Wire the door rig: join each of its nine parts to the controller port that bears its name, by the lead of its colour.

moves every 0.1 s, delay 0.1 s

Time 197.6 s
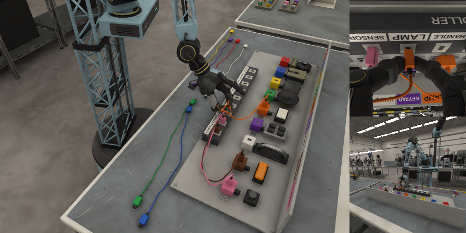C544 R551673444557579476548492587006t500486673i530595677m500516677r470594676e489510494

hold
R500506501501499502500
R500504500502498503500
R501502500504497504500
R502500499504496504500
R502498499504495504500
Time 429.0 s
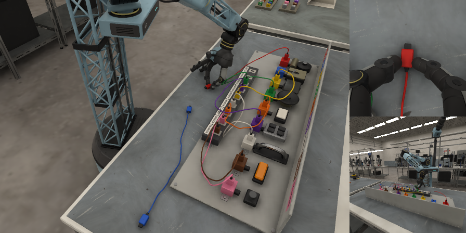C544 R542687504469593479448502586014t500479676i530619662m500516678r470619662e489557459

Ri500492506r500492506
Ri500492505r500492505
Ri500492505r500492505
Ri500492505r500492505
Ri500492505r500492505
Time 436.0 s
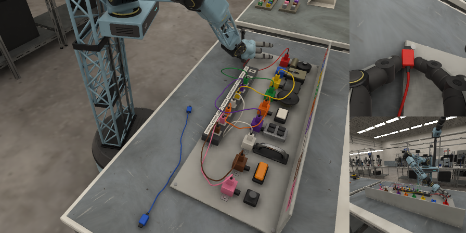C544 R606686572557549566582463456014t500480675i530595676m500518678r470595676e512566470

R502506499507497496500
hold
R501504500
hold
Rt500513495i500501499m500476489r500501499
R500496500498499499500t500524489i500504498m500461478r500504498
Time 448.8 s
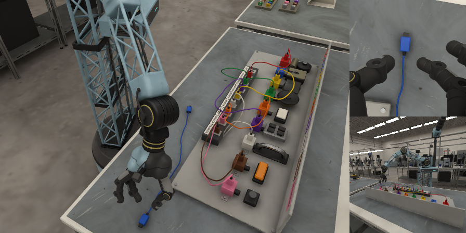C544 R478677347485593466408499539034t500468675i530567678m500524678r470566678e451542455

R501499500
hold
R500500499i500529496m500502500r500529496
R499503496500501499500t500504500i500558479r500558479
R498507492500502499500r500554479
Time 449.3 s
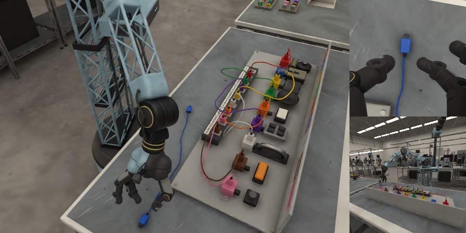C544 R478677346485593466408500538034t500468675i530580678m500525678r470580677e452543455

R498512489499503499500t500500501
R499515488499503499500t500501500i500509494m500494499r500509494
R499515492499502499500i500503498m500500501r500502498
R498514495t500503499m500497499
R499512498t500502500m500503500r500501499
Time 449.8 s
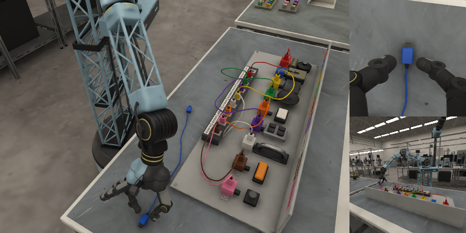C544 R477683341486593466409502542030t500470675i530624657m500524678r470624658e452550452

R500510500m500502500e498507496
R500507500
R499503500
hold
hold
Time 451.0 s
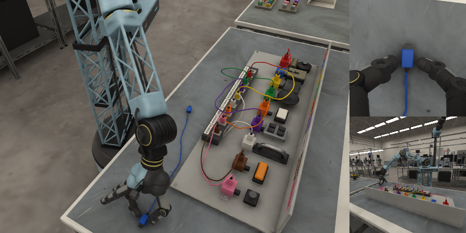C544 R477687341486593465409502542025t500475675i530625657m500523678r470625657e452553450

Rt500504500m500496500
Rt500504500m500496500
Rt500504500m500496500
Rt500499500m500499500
Rt500504498i500498501m500493497r500497503
Rt500508497i500495505m500486494r500493506
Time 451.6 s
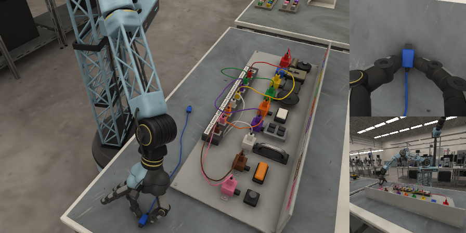C544 R477687341486593465409502542018t500478676i530625657m500519678r470625657e452553450

Rt500512496i500493506m500482493r500493506
Ri500492506r500492506
Rt500508497i500492506m500490496r500492506
Rt500504499i500492506m500495499r500492506
Ri500492505m500494498r500492505
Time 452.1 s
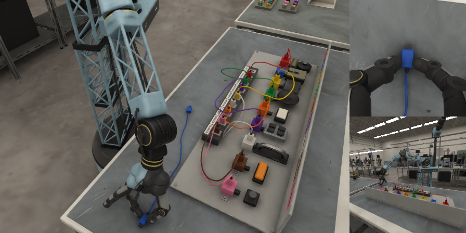C544 R477687341486593465409502542015t500479675i530614665m500517677r470614665e452553450

Ri500492505r500492505
Ri500492505r500492505
Rt500506498i500492505m500491497r500492505
R500499500t500508497i500492505m500489496r500492505
R500489500t500509497i500494503m500487495
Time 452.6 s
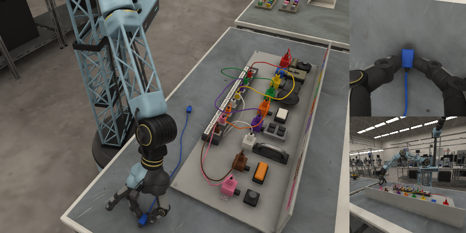C544 R477687341485593465409501542015t500479676i530603673m500518677r470607671e452553450

R501476500t500510496m500485494
R501456501t500509497m500487495r500496502
R501443503t500505498i500497501m500493497e491467515
R504436509e491461520
R507439519501499501500t500506498i500497501m500491497r500498501e494458524
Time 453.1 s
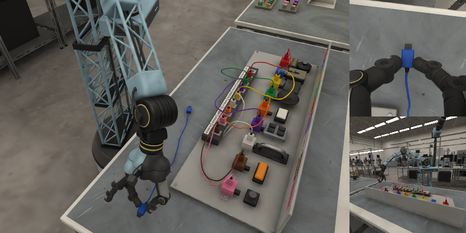C544 R478668342486592465409502542015t500479675i530597676m500518677r470599675e450543455

R513446532501497502500t500507497m500488496e500454529
R518457544501495502500t500509497m500487495e502454532
R522472553502490502500t500510496m500485494e503456534
R523483558502485503500t500511496m500483494e501460533
R523492558502478503500e496465531
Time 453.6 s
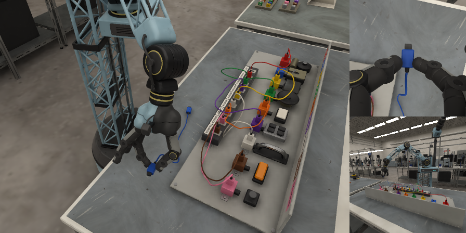C544 R486646361487592464405499532014t500480675i530594676m500517677r470598675e450520470

R523496557501472503500e490470529
R520498552501468503500
R518499549501467503500
R518498546501467502500
R517498545501467502500e475486515
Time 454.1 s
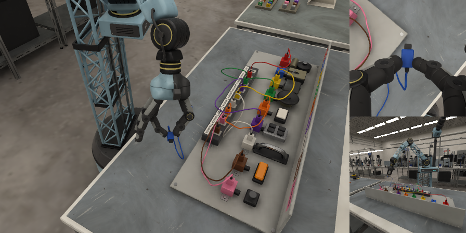C544 R495644386499592461401493487014t500479675i530594676m500517677r470598676e446504485

R517498545500467502500e473489512
R517499545500467502500e472491511
R518499545500466502500e472494509
R519498545499466501500e469497506
R518498545499467501500e466501502
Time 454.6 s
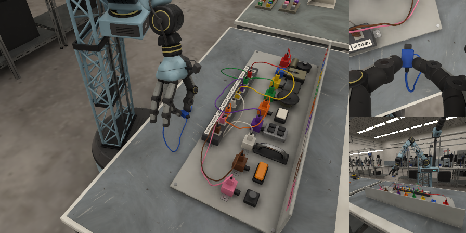C544 R506643412519592465430488430014t500479675i530594676m500517677r470598676e435498493

R518499544499467501500e463505498
R518499544499467500500e461510494
R518498544499467500500e459515490
R518498544499467500500e458520485
R519498544499466500500e458525480
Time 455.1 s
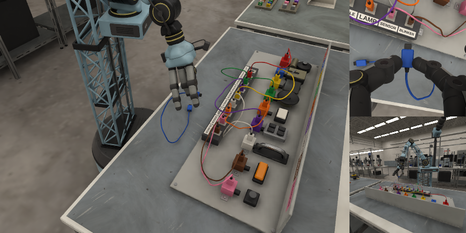C544 R515642435534591477481483403014t500479675i530594676m500517677r470598676e419499493

R520498543499466499500e460530477
R520498543499467498500e464533475
R519498544499467498500e475530477
R520498543499467498500e486525480
R520498543499466498500e496520482
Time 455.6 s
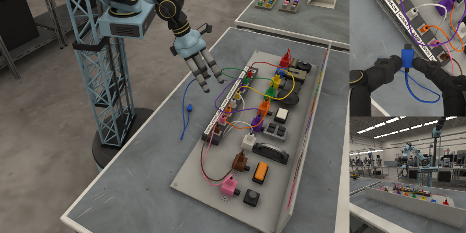C544 R525641458542591497537479410014t500479675i530594676m500517677r470598676e404511484

R521498545500466498500e499523478
R521498547500467497500e499531472
R523498550501468497500e501538467
R524498553502472496500e509534469
R527497557502477496500e519525474
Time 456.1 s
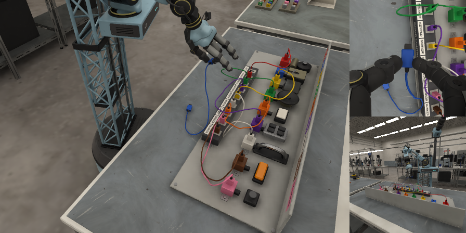C544 R536640483541589520580475445014t500479675i530594676m500517677r470598676e404523473

R527497560502485496500e527510484
R526497561502491496500e533496494
R525497561502497496500e539481505
R525497562502500496500e544471514
R525497562502502495500e549465522
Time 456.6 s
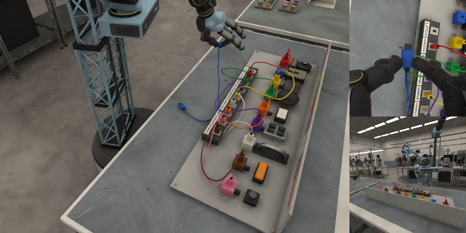C544 R549638514542586530587471461014t500479675i530594676m500517677r470598676e419524468

R525497560502502495500
R522498552502502496500
R520500544
R519502537501502498500
R517505530501501498500
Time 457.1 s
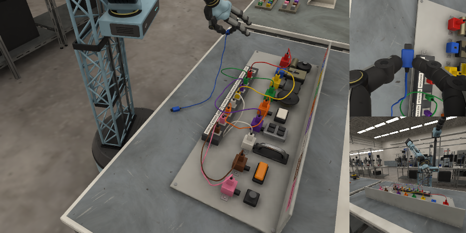C544 R559637539547583531585467459014t500479675i530594676m500517677r470598676e445505483

R515508522501501498500
R514509517
R514509515500501499500
R514509517t500510497m500486495r500499500
R514511515499500499500t500511496m500485494
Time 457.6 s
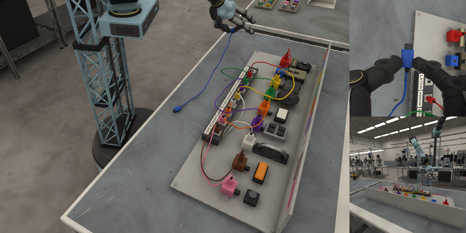C544 R568642552550581531583465457014t500479675i530594676m500517677r470598676e465497499

R514515509t500510497m500486495r500499500e534498523
R515519505500501499500t500511496m500484494r500498501e534504516
R515520505500501499500m500483493e533507511
R515520505t500512495e532509509
R519527503r500499500e538517502
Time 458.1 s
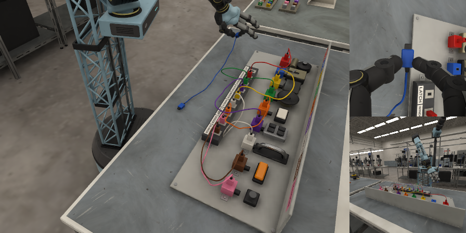C544 R576651557551580531583464456014t500480675i530594676m500517678r470595676e482497508

R526541497499500499500e550529496
R529551493e555538493
R529552491
R523542493
R516529494
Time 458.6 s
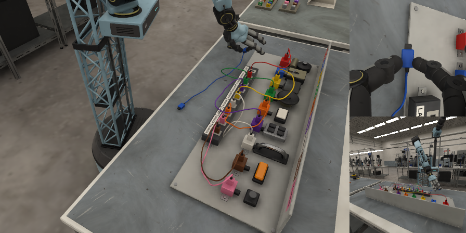C544 R589673555551580530582463457014t500480675i530594676m500517678r470594676e505513505

R509516496
R504506498
Rt500507497m500489496
Rt500504499m500494498
hold
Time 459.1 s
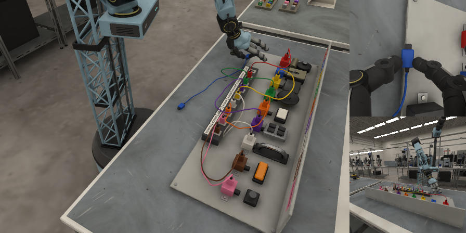C544 R592679554552580530582463457014t500479675i530594676m500517678r470594676e513520503

R501501503500501500500
R504502506r500501500
R507505509500501500500
R509508509
R508509507
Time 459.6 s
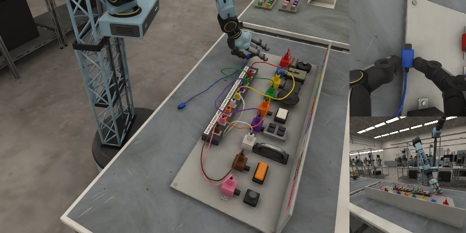C544 R594681556552580529582463456015t500479676i530594676m500517678r470595676e515521506

R506507503
R502505500
R501505499
R501505499503499499500
R501505499507497496500e491523462
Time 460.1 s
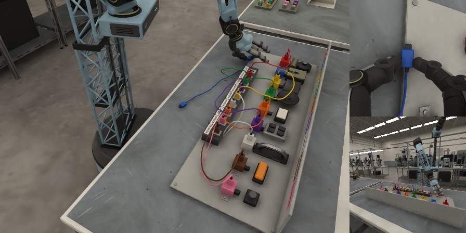C544 R597684558552580530582463456015t500479676i530594676m500518678r470595676e520524508

R501505496511496494500t500507497i500501500m500490496e484535444
R501506497513494493500t500508497m500488496e478545435
R502506498513494493500t500509497m500486495e473553432
R501506499513494493500t500509497i500499500m500484494e469560434
R501507499513495494500t500510496m500482493r500499500e467564439
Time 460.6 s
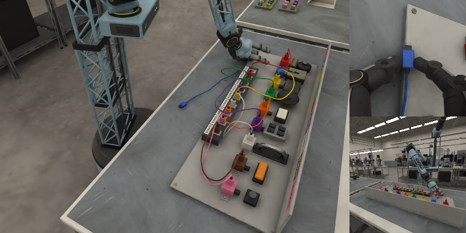C544 R597685557556567548582463456015t500480675i530596676m500518678r470595676e512540483

R502507499511496494500e468562448
R502506499509496495500e471558458
R502506499508496496500e473553466
R502506499506498497500e483538479
R502505500e493520491
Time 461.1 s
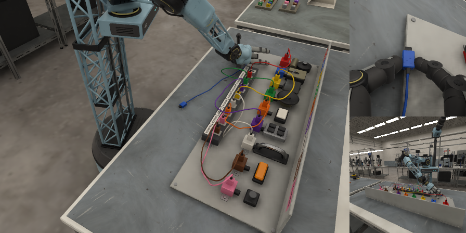C544 R597686557558553562582464456014t500481674i530594676m500518678r470594676e496567460

Re500507498
hold
R502503500t500511496i500501500m500478491r500501499
R500495501497498499500t500522491i500505498m500462480r500505498
R498485503494496499500t500533482i500504498m500447464r500504498
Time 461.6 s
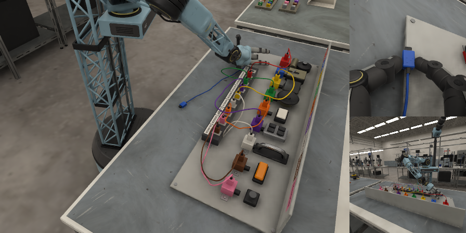C544 R597686557558552563581463455014t500481674i530595676m500518678r470594676e494571457

R499476503490494499500i500501500m500448465r500501500e496472507
R500473502486494499500t500529485i500495502m500455472r500495502e497465511
R501474500484493499500t500524489i500492503m500462479r500492503e502457518
R501478501484494501500t500519492i500493503m500468484r500492503e512446531
R501484500485496502500t500517493m500471486r500496502e517442541
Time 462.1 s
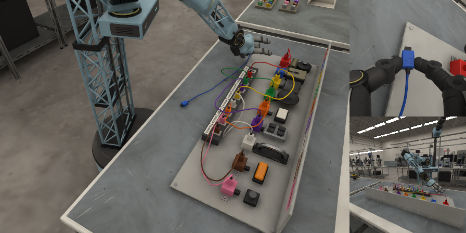C544 R597675557553564556584454473013t500481674i530592677m500517677r470592677e494555463

R501489499487497502500i500499500r500500501e520444547
R502490498487497502500t500516494i500502499m500473488r500502499e518449549
R502490498486498503500r500503499
R500490498485499504500t500518493i500503499m500471486
R500489497484499504500i500502499r500503499
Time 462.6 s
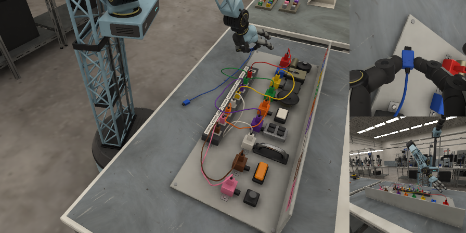C544 R598670556548578541587453488014t500480675i530592677m500517678r470592677e503528486

R500489495484500504500t500522490i500502499m500465481
R501489494483500505500t500526487m500459476e507467554
R500488492479502507500t500530485m500454471e505472550
R499486486474506510500t500533482m500450466e505476550
R499484481471510511500t500535480m500447462e508482549
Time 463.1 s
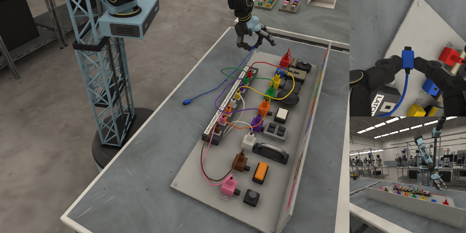C544 R597665552540591514591460501013t500481675i530594676m500517677r470594677e507509514

R499486479471513513500
R498491475473516515500
R498495472475519516500t500534481
R498499471477521516500
R498503469479522516500
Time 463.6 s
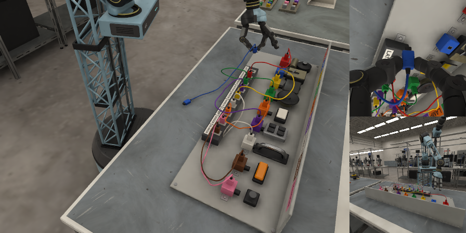C544 R596659540518593469598479493012t500482674i530594676m500517677r470594677e515506533

R497511466483520514500
R496520463489516512500
R496524470494510508500
R497523483497505504500t500531484i500499501m500450467r500499500
R498515495499501502500t500526487i500498501m500456473r500498501
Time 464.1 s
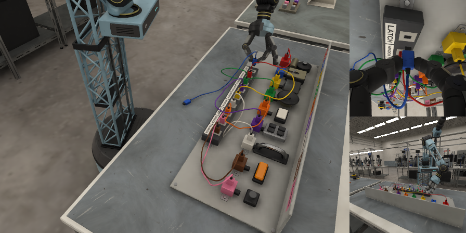C544 R594666522484583447594496466012t500482674i530594676m500517677r470594677e531520536

R499507500t500521491i500497501m500463480
Rt500516493i500497501m500470485r500497501
Rt500515495i500499500m500473487r500499500
Rt500515494i500502500r500501499
R500500500499501500500i500502499
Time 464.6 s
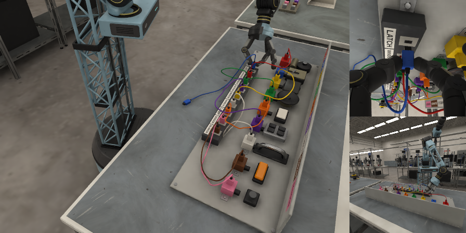C544 R594669522483583446594497465014t500480675i530591677m500517678r470591678e534524536

R501502500
R501503501498502500500
R501503501497503501500
R501503501
R501503501
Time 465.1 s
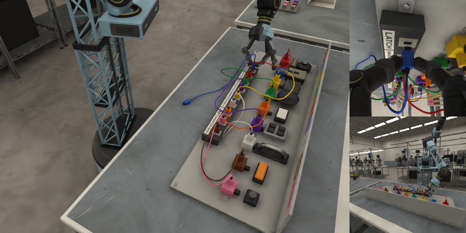C544 R594670522480581444593497462014t500480675i530593677m500517678r470593677e535525537

R500503500
R499503500
R500504500
R500504500
R500504500
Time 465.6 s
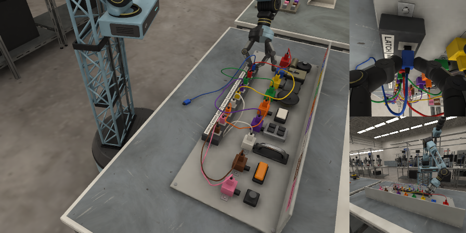C544 R594672522480581444593497462014t500480675i530593677m500517678r470593677e537527538

R499504500
Rt500519492i500502500m500470485r500502500
R500503499t500523490m500464481
Rt500527487m500459476
Rt500530484m500455471
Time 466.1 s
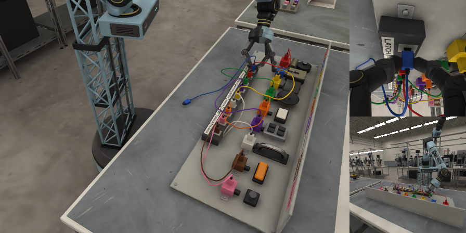C544 R594673522480581444593497462013t500480675i530595676m500517677r470595676e537528538

Rt500534481m500450465
Rt500535480m500448463
R499503499i500499500
R499506499
R499508499
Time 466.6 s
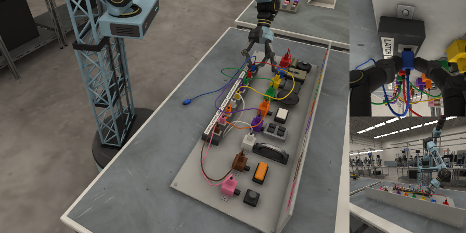C544 R594673522480581444593497462012t500481674i530594677m500517677r470595677e537528538

R499509499
R499509499
R499509499500500500500
R499509498
R499509498
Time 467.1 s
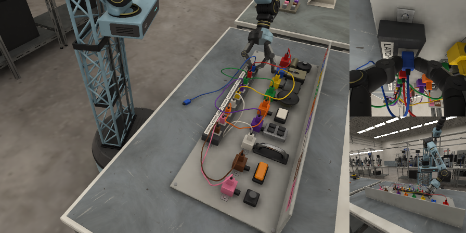C544 R594675522480580444592496462012t500482674i530594677m500517677r470595677e538529538

R499507498
R499504499
R500503499
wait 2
Rt500493499i500496500m500494496r500498499
R499503499t500479499i500494501m500510499r500497500
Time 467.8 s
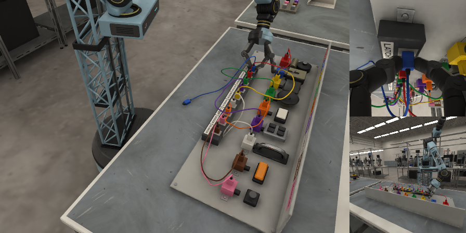C544 R594675522480580444592496462012t500482674i530594677m500517677r470595677e538529539

R499503499t500481498i500493501m500509498r500496501
Rt500479498i500491502m500512499r500492502
Rt500495500i500491501m500508501r500492502
Rt500502502i500491501m500501502r500493501
Rt500507503i500492500m500498503r500493501
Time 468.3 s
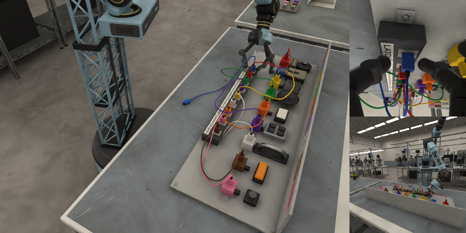C544 R594675522480580444592497462044t500460672i530583678m500528675r470587678e539529539

Ri500492500m500496502r500493500
Ri500492500r500493500
Rt500502501i500492499r500493500
Rr500492500
Rr500492500
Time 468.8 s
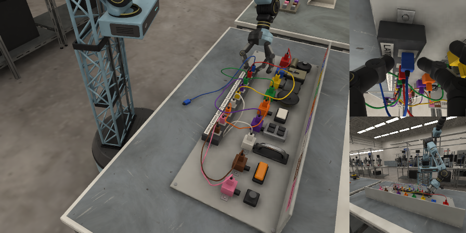C544 R594676522480581444592497462035t500467675i530570678m500525678r470576679e539529538

R500498500i500499500r500493499
R501489502
R503477506
R506460510r500499500e486480504
R507447513501498502500e481475504
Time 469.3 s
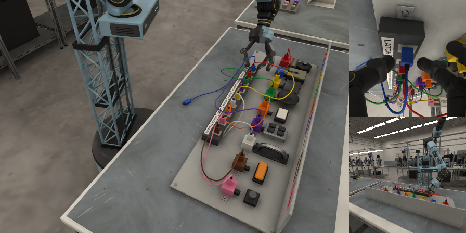C544 R595671523480581444593497462034t500467676i530567678m500525678r470567678e537527539

R508440516503493506500e478473502
R506440518505487510500e478474501
R501446516508481514500e477477496
R492456509510477517500
R478473496511475518500
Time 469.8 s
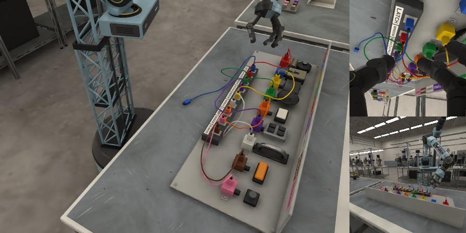C544 R598645531480582446597507475034t500467676i530567678m500525678r470566678e525513540

R467488484511475518500
R462499476511474517500
R462504474511474517500e473488473
R463506474511474516500e474490473
R463507474511474516500e474492474
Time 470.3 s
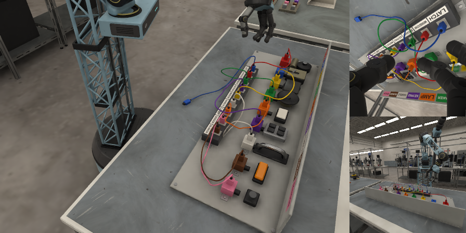C544 R582636524478585453588538528034t500467676i530567678m500525678r470566678e511504530

R463507475512474515500
R463508475512474515500
R463507474512473515500
R464508474512473514500
R463508474512473513500e472496476
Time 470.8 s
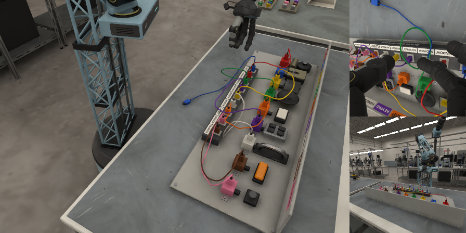C544 R563640511476588459552547572034t500467676i530567678m500525678r470566678e497500518

R463508474512473513500
R464509474512472513500
R465511475512472512500
R465514475512472512500
R465517476513472512500e476507473
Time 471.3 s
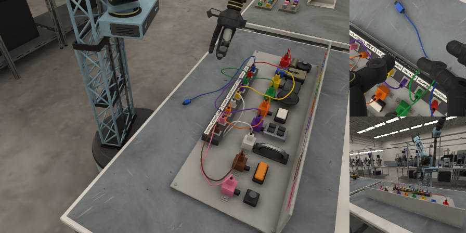C544 R545645498474591466500535594034t500467676i530567678m500525678r470566678e483498507

R467521477513472511500e478512469
R468526477513472510500
R468534477512473509500
R468542477511476508500
R471545480507483505500e496528465
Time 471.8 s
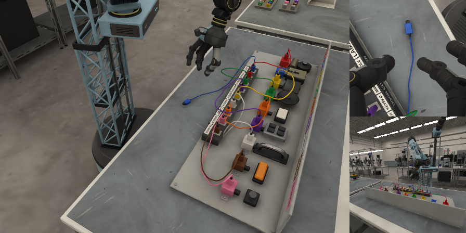C544 R527657486472592474449509586034t500467676i530567678m500525678r470566678e473505492

R476543483504491503500e500527470
R484533489501496501500e503521480
R491523494
R496511498
hold
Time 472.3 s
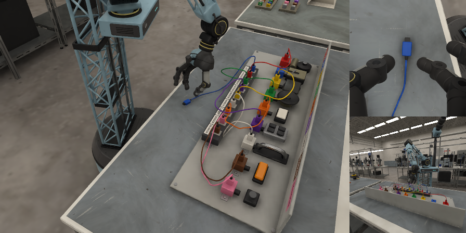C544 R517676478471593476435500576034t500467676i530567678m500525678r470566678e472517478

hold
hold
R497505497t500503500i500555481m500501500r500555481
R494511494500500499500t500501500i500558479m500498500r500558479
R494516494499500499500t500505499i500545482m500492498r500545482
